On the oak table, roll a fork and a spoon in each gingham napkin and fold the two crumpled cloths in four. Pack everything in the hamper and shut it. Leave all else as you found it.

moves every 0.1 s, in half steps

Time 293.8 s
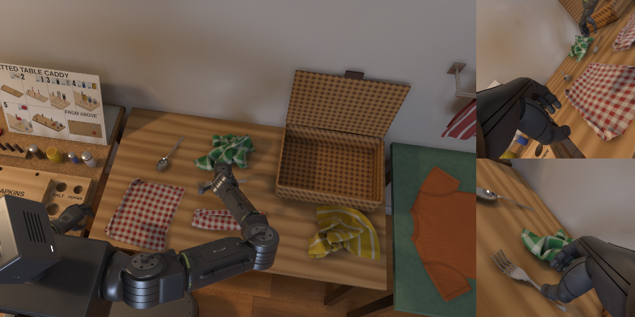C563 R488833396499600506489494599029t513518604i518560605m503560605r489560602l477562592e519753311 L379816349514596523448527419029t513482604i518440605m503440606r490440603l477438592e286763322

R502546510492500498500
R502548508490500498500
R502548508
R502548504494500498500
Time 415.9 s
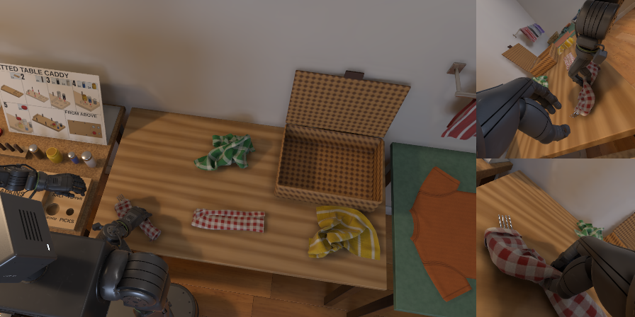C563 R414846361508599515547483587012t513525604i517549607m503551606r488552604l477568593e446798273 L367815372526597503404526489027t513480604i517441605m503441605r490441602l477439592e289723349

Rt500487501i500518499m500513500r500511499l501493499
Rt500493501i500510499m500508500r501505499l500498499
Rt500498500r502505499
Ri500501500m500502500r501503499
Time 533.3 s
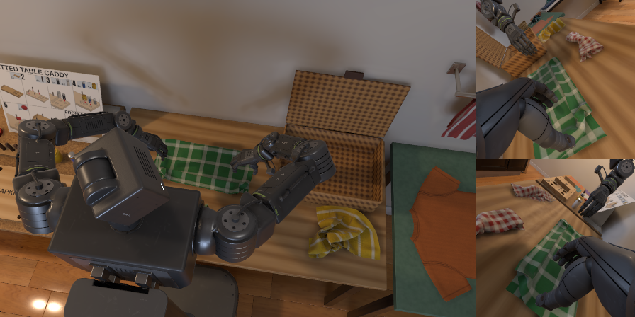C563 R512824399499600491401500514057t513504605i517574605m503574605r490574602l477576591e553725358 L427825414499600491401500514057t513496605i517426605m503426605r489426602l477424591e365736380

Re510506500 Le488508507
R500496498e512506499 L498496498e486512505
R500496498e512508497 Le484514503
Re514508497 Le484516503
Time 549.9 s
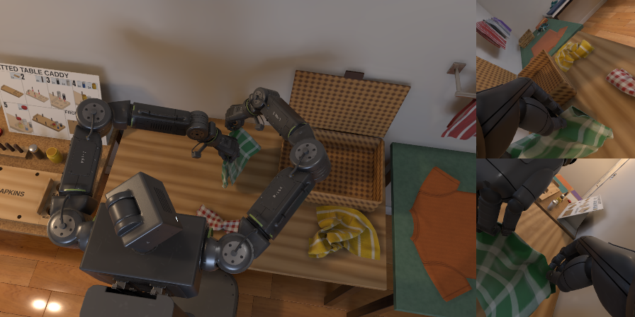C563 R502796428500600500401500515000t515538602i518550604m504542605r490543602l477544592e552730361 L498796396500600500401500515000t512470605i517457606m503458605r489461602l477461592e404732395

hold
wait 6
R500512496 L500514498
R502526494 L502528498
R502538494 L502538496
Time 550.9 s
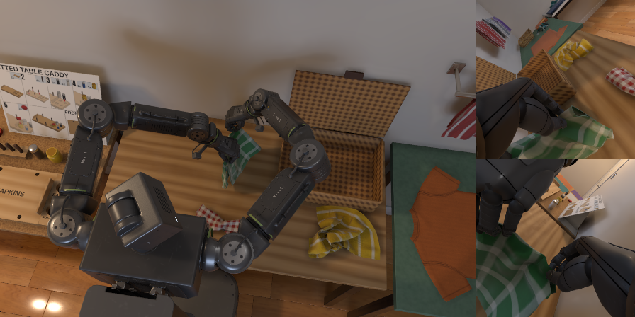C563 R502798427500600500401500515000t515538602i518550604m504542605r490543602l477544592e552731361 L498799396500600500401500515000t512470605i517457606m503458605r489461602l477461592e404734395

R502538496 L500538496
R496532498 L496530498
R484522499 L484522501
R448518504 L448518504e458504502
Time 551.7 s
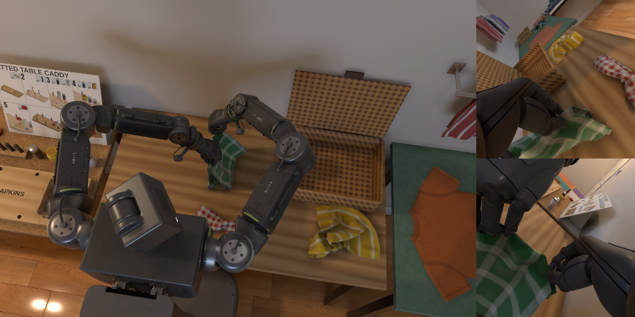C563 R484807430500600500401500515000t515538602i518550604m504542605r490543602l477544592e544735369 L480807399500600500401500514000t512470605i517457606m503458605r489461602l477461592e390737395

R374536514 L374536514e393530481
R380544513 L380546513e401536476
R384552513 L384554513e407540472
R390562513 L390562513
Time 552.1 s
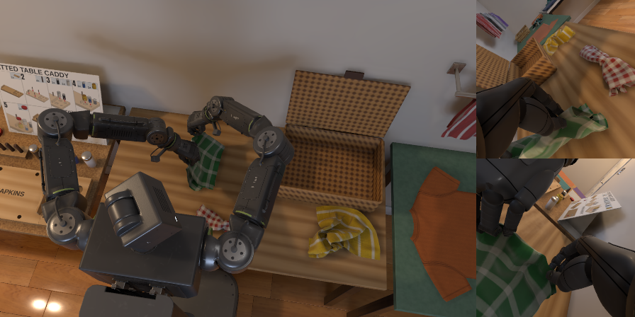C563 R465815433500600500401500515000t515538602i518550604m504542605r490543602l477544592e530739376 L461815402500600500401500515000t512470605i517457606m503458605r489461602l477461592e373741392

R396570513 L398568513
R406578510 L406578510
R414586510 L414586510
R422590507 L422592509e463554474
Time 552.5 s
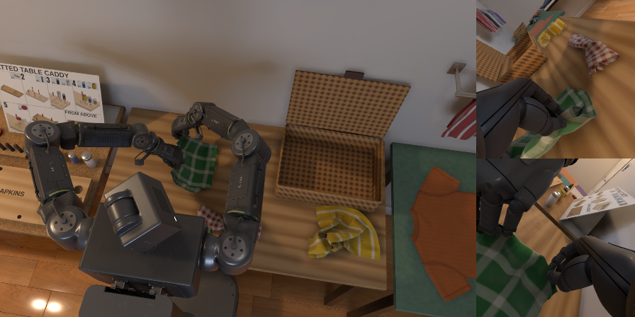C563 R450827435500600500401500515000t515538602i518550604m504542605r490543602l477544592e515750380 L446827404500600500401501515000t512470605i517457606m503458605r489461602l477461592e362750387

R430592507 L430592507e473552477
R438586505502500500500e405602482 L438584507
R446576504e401600472 L444576504
R458562504e398586464 L454560504
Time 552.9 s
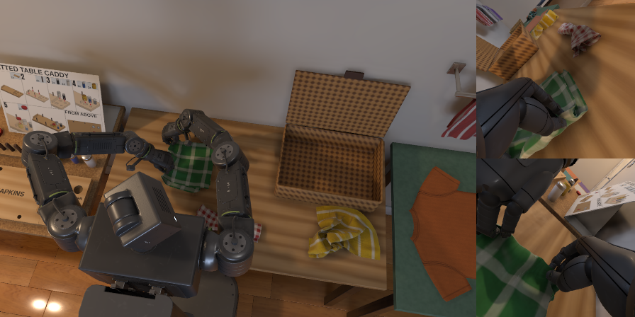C563 R439840437500600500401500514000t515538602i518550604m504542605r490543602l477544592e499765378 L436841406500600500401500515000t512470605i517457606m503458605r489461602l477461592e357758383

R470548501e390566461 L464544502
R482532497 L478526501
L488512501
hold
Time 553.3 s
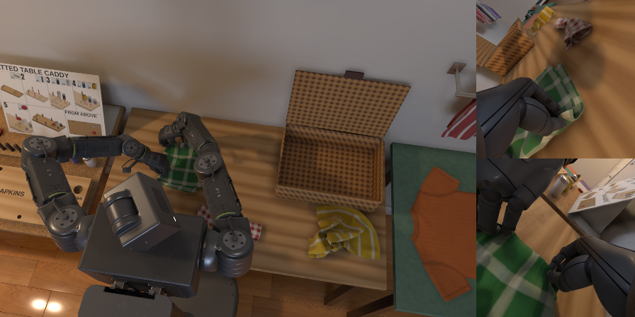C563 R436846437500600500401500514000t515538602i518550604m504542605r490543602l477544592e485773373 L432846406500600500401500515000t512470605i517457606m503458605r489461602l477461592e356761381

hold
hold
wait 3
L504498498
hold
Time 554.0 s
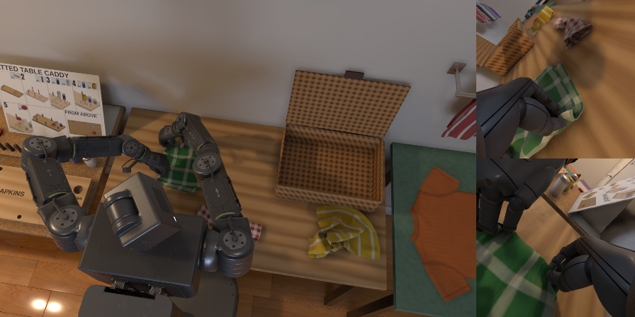C563 R436846438500600500401500515000t515538602i518550604m504542605r490543602l477544592e484773373 L432846406500600500401500515000t512470605i517457606m503458605r489461602l477461592e356761381

hold
hold
R502496494 Ll500499500
Rt500512494i499494498m499498498r499503500l499504500 L500498498t503478491i500510496m501503498r500496501l499496500
R500496494t498496500i499502500m499509500r499509500l499507501 L498498498t501495498i501495500m501492500r499488501l498488501
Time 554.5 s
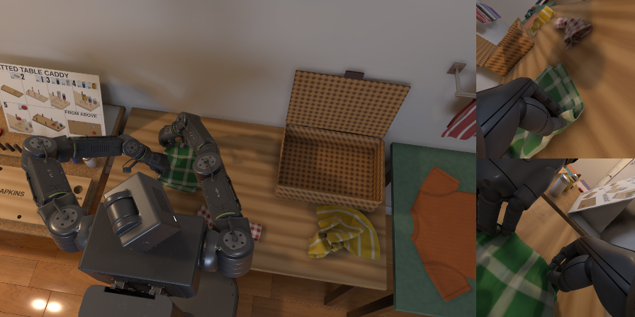C563 R436846438500600500401500515000t515538602i518551604m504542605r489544602l477546592e484773373 L432846406500600500401500515000t512470605i517457606m503457605r489459602l476459592e356761381

R500496494t497483502i499508501m500512500r500513500l499515500 L496496498t500509499i501486500m501485500r500482501l500480500
R498494494t497479502i500509501m500517500r500515500l500514500 L496496498t500512500i500484500r500487500
Rm500513500 L496496498t500514500i500486499m500488500r501493499l501490499
R500494494t500492501m500507501l501505500 L496498498t500507500i500494499m500494500r501494499l501495499
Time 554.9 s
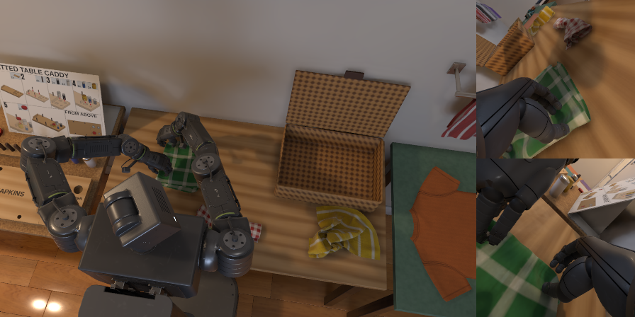C563 R435846438500600500401500515027t512520604i518559605m503559605r489559602l476560592e483773373 L431845407500600500401500515027t513480604i518440605m504441605r489444602l476441592e355761380

R500496494i500501500 Lt500502500m500497500
R500496494 L496498498r500496500
R500496492
hold
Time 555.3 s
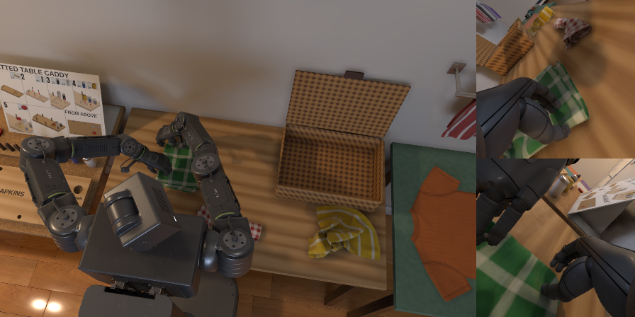C563 R435846437500600500401500515029t513519605i518560605m504560606r489560602l477562592e483773373 L430845407500600500401500515029t513481604i518440605m504440605r490440602l477439591e355761380

Rm500500499
hold
hold
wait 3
R504482496 L500490498
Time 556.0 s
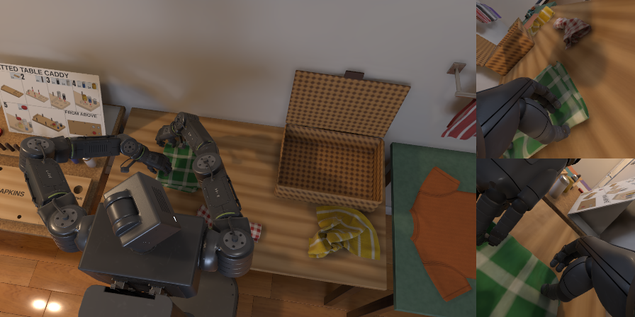C563 R435845437500600500401500515029t513519605i518560605m504560605r489560602l477562592e484773373 L430845407500600500401500515029t513481604i518440605m504440605r489440602l477438591e355761380

R506468496 L500482498
R512448493e579468526 L500472498
R517436487e591464526 L500466498
R531436479500500502500 L498462498
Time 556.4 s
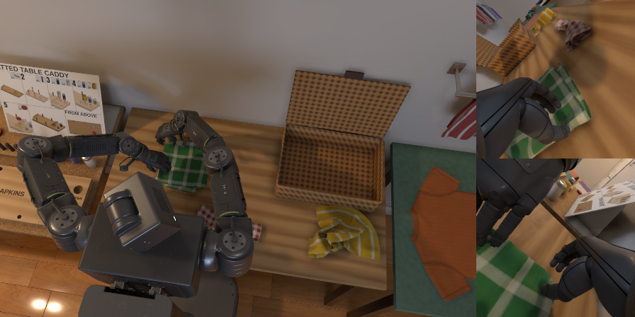C563 R436840437501600500401501515029t513519605i518560605m504560605r489560602l477562592e495768377 L430842407500600500401500514029t513481604i518440605m504440605r489440602l477438591e353759380

R545444470500500504500 L498460496
R554454464 L496460494
R560462459500500504500 L494460492500496498500
R562466459500500504500 L490462490500492496500
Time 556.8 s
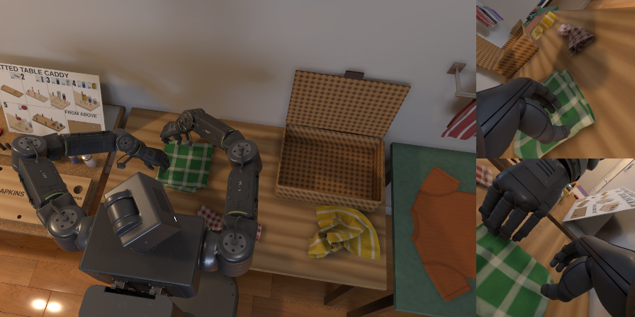C563 R443832433499600501401499515029t513519605i518560605m504560605r489560602l477562592e512762379 L429836406500600500401500514029t513481604i518440605m504440605r489440602l477438591e351756378

R564468457498500504500 L487462489500490494500
R564468457498500504500 L485464487500488494500
R564468459498500504500 L483464487500486492500e471482475
R562468459500498504500 L483466485500486492500
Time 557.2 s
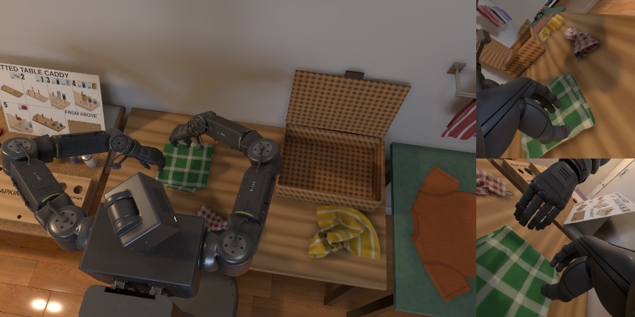C563 R453827426497600501401497515029t513519605i518560605m504560605r489560602l477562592e527756376 L427830405504600500400504508029t513481604i518440605m504440605r489440602l477438591e346753374

R562470459500498504500 L483466485500486492500
R562470459500500504500 L481466485500486492500
R564470461498500504500 L481466485500486492500
R564468461498500504500 L481466485500486492500
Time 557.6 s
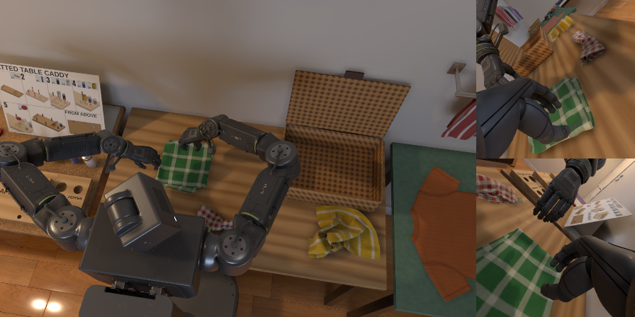C563 R463822420495600502401495515029t513519605i518560605m504560605r489560602l477562592e539752371 L424825403508600501400508500029t513481604i518440605m504440605r489440602l477438591e340751369

R562470461 L483468483500486494500
R558470461500500504500 L483468485500488494500
R555474466500500504500 L485470487500488494500
R547478470 L487474489500490494500
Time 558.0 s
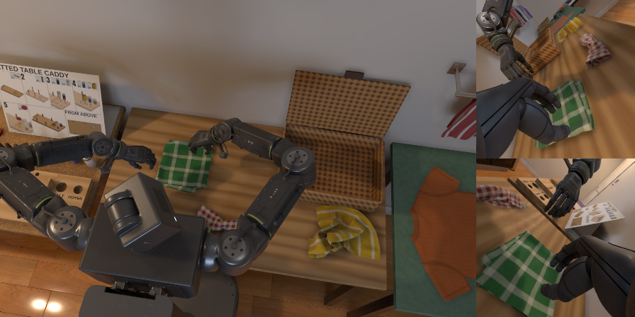C563 R472817414493600502401493515029t513519605i518560605m504560605r489560602l477562592e549749365 L421820401512599501401512493029t513481604i518440605m504440605r489440602l477438591e336749364

R535482476 L492480490500492496500
R523488485 L496488492
R512494491
hold
